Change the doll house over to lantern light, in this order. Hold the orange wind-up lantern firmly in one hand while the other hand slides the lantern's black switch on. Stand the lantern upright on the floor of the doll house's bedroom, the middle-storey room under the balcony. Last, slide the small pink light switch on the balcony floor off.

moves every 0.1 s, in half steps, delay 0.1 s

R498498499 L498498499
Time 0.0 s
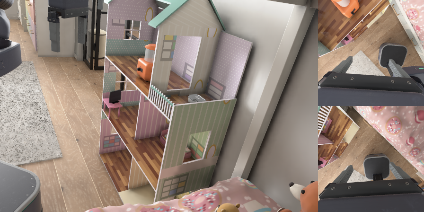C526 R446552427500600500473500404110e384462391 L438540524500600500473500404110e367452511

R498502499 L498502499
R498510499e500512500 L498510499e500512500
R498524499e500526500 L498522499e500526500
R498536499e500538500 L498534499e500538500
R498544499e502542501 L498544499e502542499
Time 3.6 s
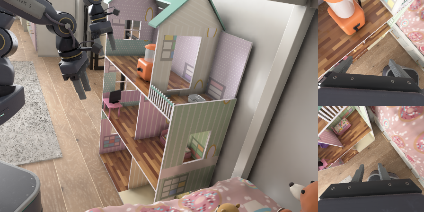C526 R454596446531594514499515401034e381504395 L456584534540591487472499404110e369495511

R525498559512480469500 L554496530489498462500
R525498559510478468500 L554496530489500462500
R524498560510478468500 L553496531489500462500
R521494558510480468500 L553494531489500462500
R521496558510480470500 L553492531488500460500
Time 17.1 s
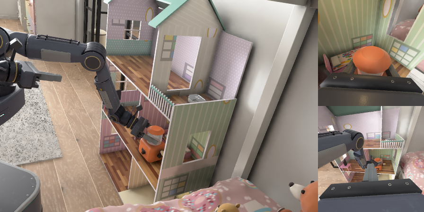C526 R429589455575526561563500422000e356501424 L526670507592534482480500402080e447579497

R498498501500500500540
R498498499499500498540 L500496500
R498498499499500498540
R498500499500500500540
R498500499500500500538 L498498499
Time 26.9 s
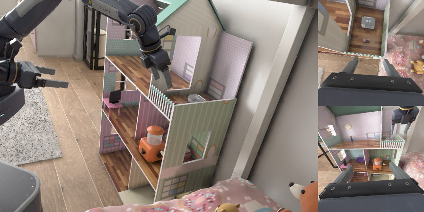C526 R430589455575526561563500422110e356501424 L516582461541589521552496414083e423515484

hold
hold
hold
hold
hold
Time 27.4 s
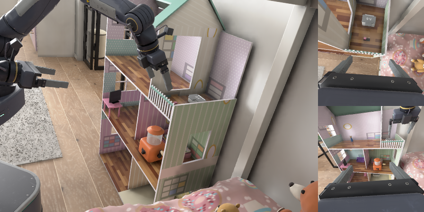C526 R430589455575526561563500422110e356501424 L514582460541589521552497414110e422514484

hold
hold
hold
hold
hold
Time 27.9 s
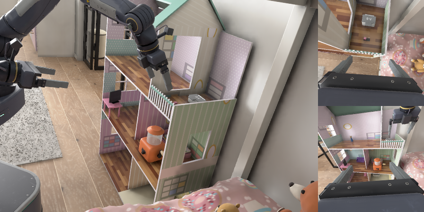C526 R430589455575526561563500422110e356501424 L514582460540589521552497414110e422514484

done
